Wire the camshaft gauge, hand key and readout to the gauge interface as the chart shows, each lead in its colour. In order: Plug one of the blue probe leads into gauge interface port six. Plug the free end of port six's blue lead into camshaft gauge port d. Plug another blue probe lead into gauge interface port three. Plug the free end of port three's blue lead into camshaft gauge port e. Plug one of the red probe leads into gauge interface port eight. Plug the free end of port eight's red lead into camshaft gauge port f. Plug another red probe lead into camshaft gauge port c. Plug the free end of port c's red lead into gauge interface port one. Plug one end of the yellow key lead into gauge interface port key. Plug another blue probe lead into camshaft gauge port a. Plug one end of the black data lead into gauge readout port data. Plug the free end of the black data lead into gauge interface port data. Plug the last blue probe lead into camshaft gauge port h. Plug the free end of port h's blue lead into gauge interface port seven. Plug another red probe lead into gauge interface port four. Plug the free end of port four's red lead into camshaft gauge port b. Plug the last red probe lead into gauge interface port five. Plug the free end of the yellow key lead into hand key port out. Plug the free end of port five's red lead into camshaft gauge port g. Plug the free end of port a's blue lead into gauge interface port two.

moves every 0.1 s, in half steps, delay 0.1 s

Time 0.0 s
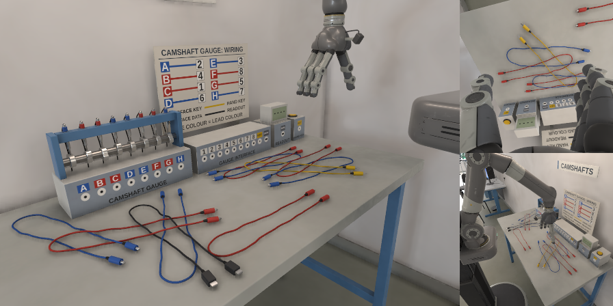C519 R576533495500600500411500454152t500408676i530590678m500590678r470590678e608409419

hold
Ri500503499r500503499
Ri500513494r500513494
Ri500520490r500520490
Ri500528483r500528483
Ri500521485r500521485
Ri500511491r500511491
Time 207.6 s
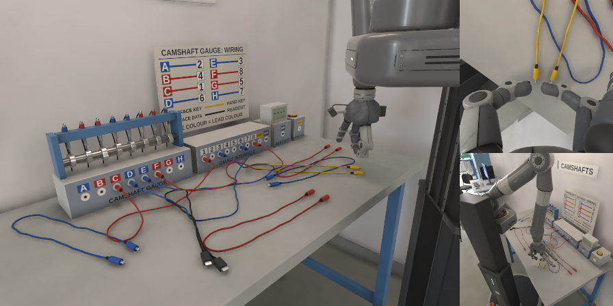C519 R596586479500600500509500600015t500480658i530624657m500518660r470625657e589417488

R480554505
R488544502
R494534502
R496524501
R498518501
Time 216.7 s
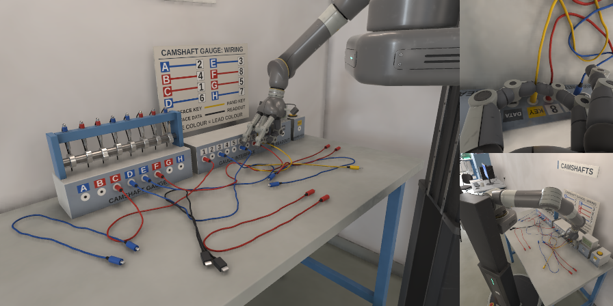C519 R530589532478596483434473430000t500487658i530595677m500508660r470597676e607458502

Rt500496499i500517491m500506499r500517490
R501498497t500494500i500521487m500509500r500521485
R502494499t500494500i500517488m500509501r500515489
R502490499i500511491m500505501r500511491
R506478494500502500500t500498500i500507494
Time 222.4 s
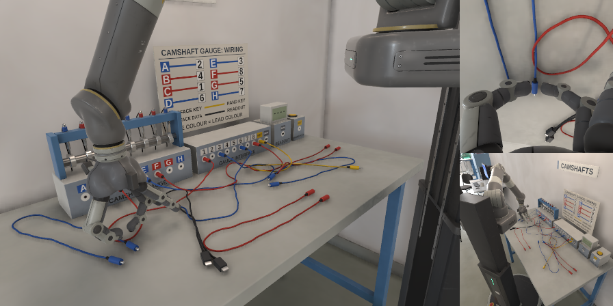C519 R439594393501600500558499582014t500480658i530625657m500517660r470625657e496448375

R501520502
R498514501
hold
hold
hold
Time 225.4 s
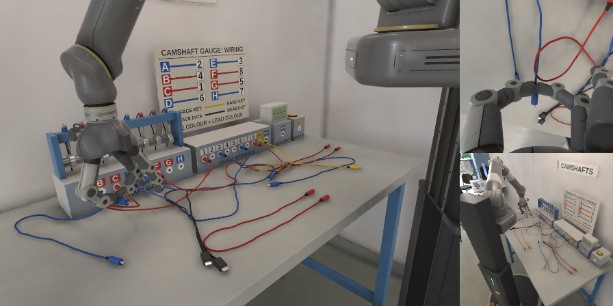C519 R436573396500600500547500588000t500488658i530602674m500508660r470596676e501434376

R486468513499422498500
R485472511499420498500
R486476513499420498500i500498501
R482478515499420498500
R479484518499422498500
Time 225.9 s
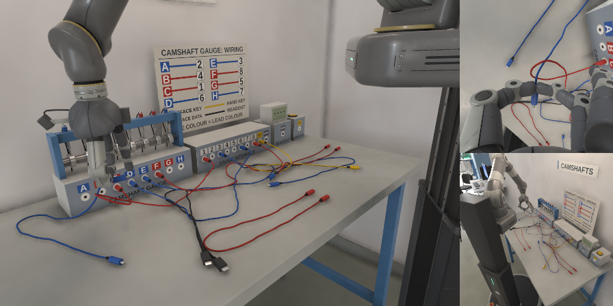C519 R432565400501600500474500596000t500488658i530600675m500508660r470595676e501427387

R477488519499422498500
R477494520499420498500
R477498520500420500500
R477504520500422500500
R477508520502422499500
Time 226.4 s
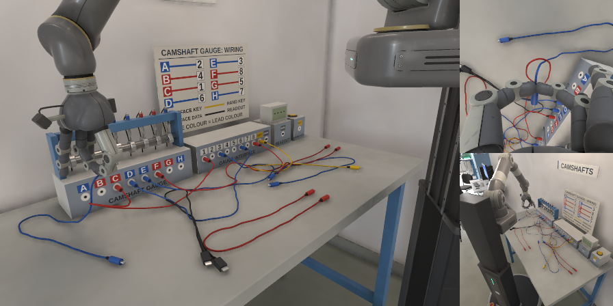C519 R425563405502600502414501551000t500488658i530599675m500508660r470595676e498428398

R479512520500422500500
R481516517500420500500
R483520518501420502500
R484522516501420502500
R486526515501422502500
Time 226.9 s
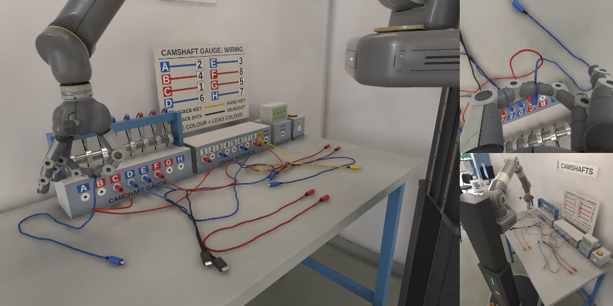C519 R420567410500600503401501485000t500488658i530599675m500508660r470595676e495433408

R484530516501424502500
R483552518501438502500
R479572524501458502500
R481576524500478500500
R483568518
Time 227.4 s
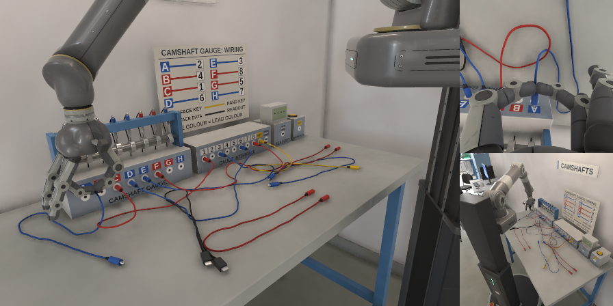C519 R415581416498600503430500428000t500488658i530599675m500508660r470595676e492445416

R489550512501500502500
R494534508
R495516504
hold
hold
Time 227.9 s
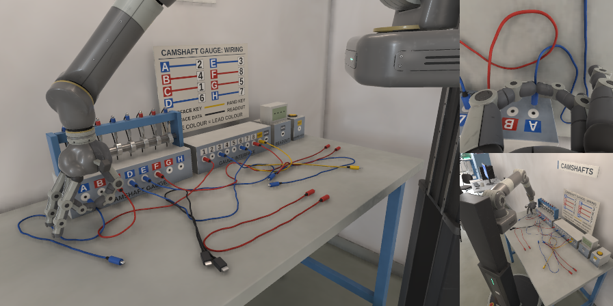C519 R412591418497600503431500428000t500488658i530599675m500508660r470595676e489457418

hold
hold
R494500508
R488502515
R488502515
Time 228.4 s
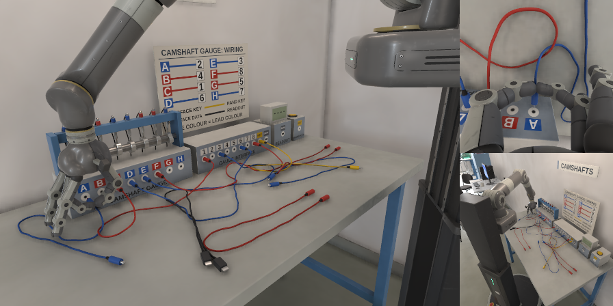C519 R412591419497600503431500428000t500488658i530599675m500508660r470595676e489458418

R490502508500498500500
R493500504
R494498506
R495494504
R496490501
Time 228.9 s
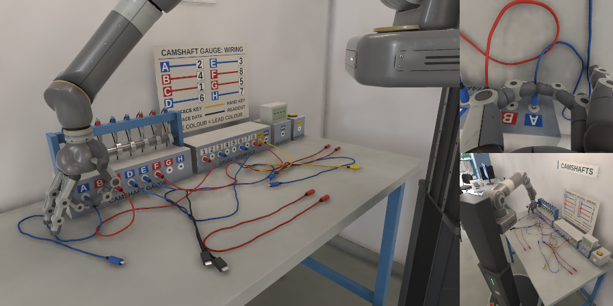C519 R410592421497600503432500427000t500488658i530599675m500508660r470595676e489461419

R496486499
R494484500
R494486500
hold
hold
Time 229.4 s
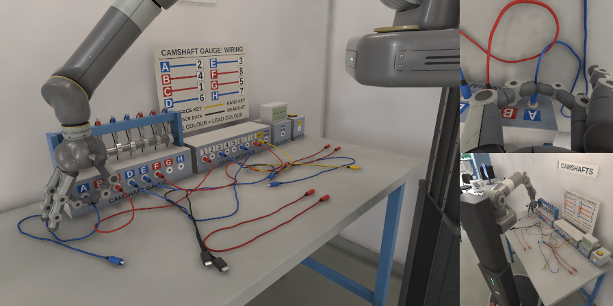C519 R409589421498600503432500427000t500488659i530599675m500508660r470595676e489459419

hold
R494496506
R489494510
R484494514
R483494518
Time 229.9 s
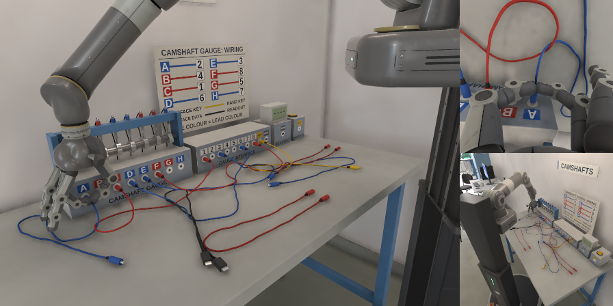C519 R409589421498600503432500427000t500487659i530599675m500508660r470595676e489460419

R482496523
R482496523
R487496519
R489494517
R491494511
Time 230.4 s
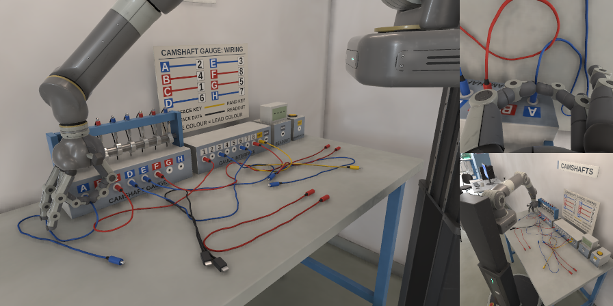C519 R407589422498600502432500427000t500487659i530599675m500508660r470595676e489462420

R496494506
R501496502
R502496499
R501496497
hold
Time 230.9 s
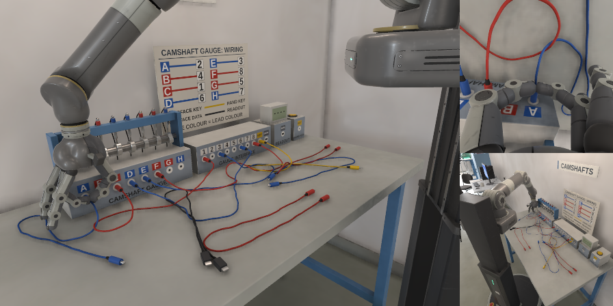C519 R408589422497600503432500427000t500487659i530599675m500508660r470595676e489461420

hold
R499496498t500506495i500501499m500491494r500503499
Rt500498498i500512493m500501497r500514492
Rt500489499i500520487m500512499r500524486
R501496497t500486501i500521486m500516501r500521486
R503492501t500487501m500515502r500516489
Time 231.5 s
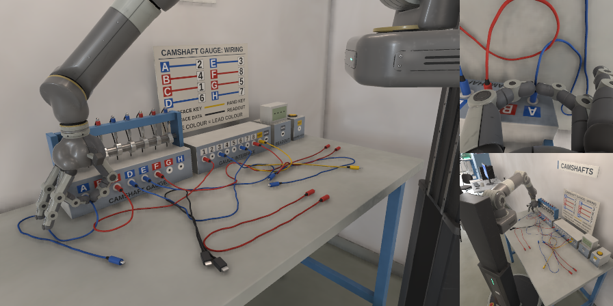C519 R408589422497600503432500427003t500484658i530609669m500511658r470608670e489460420

R504486501t500493500i500508493m500508501
R511472490r500508493
R523462475500504500500r500505496
R544460455500522500500
R561468443499544498500
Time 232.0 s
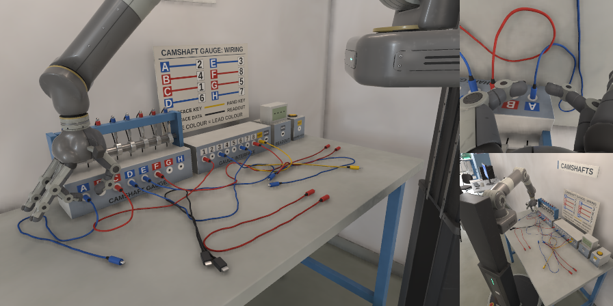C519 R409584420497600503431500427029t500473658i530624658m500525660r470623658e490452418

R567478448499562498500
R565488456499574498500
R565496463499580498500
R567500467499580498500
R569500468499580498500
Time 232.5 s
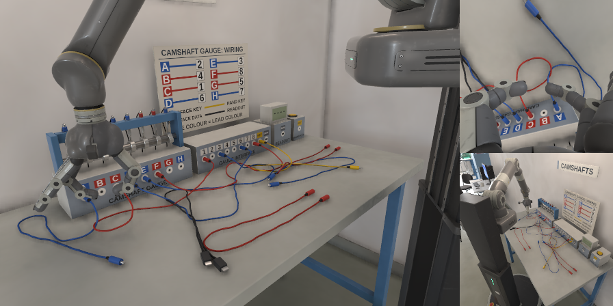C519 R428578406499600504402500480030t500472658i530624657m500525660r470625657e494435406

R569500468497580499500
R569500468497580499500
R568502470500580500500
R567502468500580500500
R569502466500580500500
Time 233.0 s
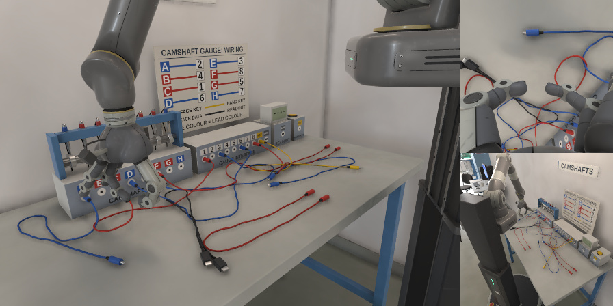C519 R447578397501600502416500555030t500472658i530624657m500525660r470625657e500426393

R569500468500578500500
R569502468498578501500
R567502468498580501500
R568502470500580500500
R569504468500578500500
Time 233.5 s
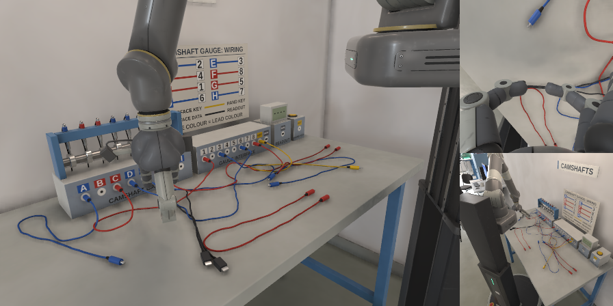C519 R466578388501600500478500598030t500472658i530624657m500525660r470625657e507420381

R569508466500576500500
R571514467500568500500
R571518467502554499500
R558518472502530499500
R541518478500510500500
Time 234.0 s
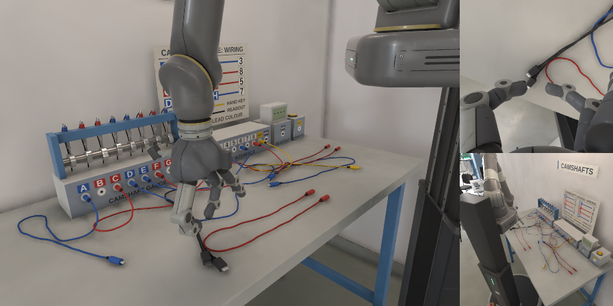C519 R485581379500600500544500590030t500472658i530624657m500525660r470625657e513418371

R522510490
hold
R502500499
hold
hold
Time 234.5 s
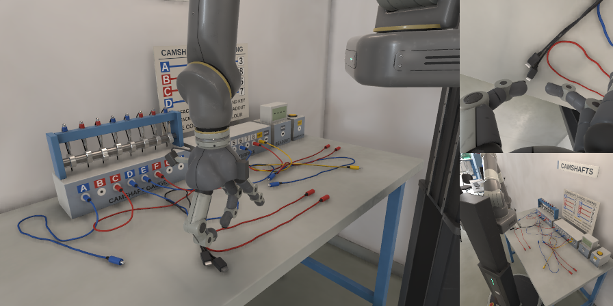C519 R491584376500600500548500587030t500472658i530624657m500525660r470625657e512418371

hold
R502526495500508500500
R504550488500518500500
R502554489500520500500
R501546491500516500500
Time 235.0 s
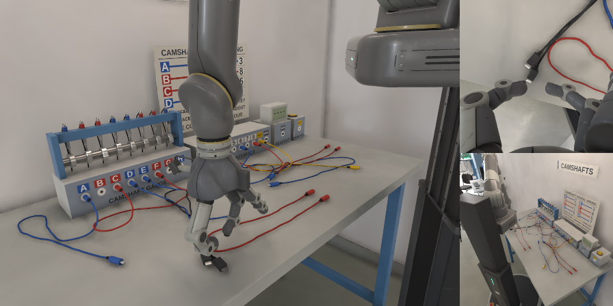C519 R491589375501600500554499584030t500472658i530624657m500525660r470625657e509423371

R502536495500510500500
R501526497
R499520498
R499514503
R495508510
